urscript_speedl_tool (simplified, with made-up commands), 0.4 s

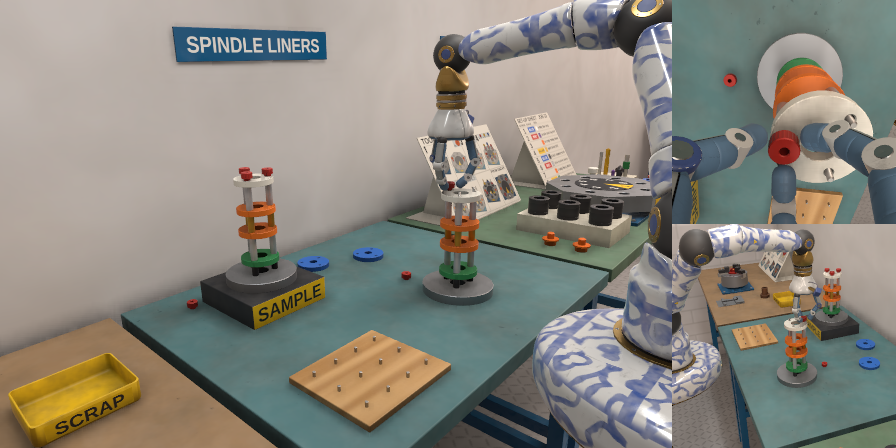R 228 228 1023, 0 100 -1, 40 0 -92, 27, tips 0 -22 146, 19 11 147, -19 11 146. Base. Camera 1289, -1 29 96, 100 4 0

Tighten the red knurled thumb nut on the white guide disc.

speedl(in_tool([0.000, -0.001, 0.001, 0.00, 0.00, -0.33]), a=5)
rq_move(206)
set_thumb([0.000, 0.000, 0.000])
set_index([0.000, 0.000, 0.000])
set_middle([0.000, 0.000, 0.000])
set_base([0.000, 0.000, 0.000])
